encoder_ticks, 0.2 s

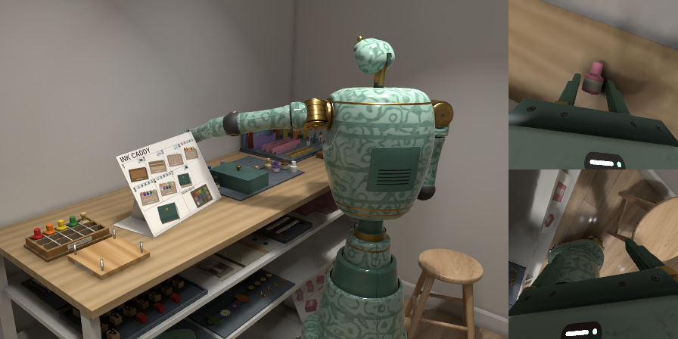R joints 1 -1 -4 101 38 -118 43, 351 -215 691, 0 0 -100, 0 -100 0, 110. L joints 65 74 -86 41 91 -63 -130, 352 818 868, -4 49 -87, 80 -50 -32, 45. Torso joints 335. Base. Camera -1596 676 1573, 94 -12 -32, -12 -99 2
2064,2038,2004,3197,2483,710,2540,110,2793,2891,1072,2515,3085,1326,572,45,335,0,0,2048

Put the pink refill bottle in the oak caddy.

2064,2037,2003,3196,2483,710,2540,110,2784,2884,1072,2502,3088,1337,564,45,335,0,0,2048
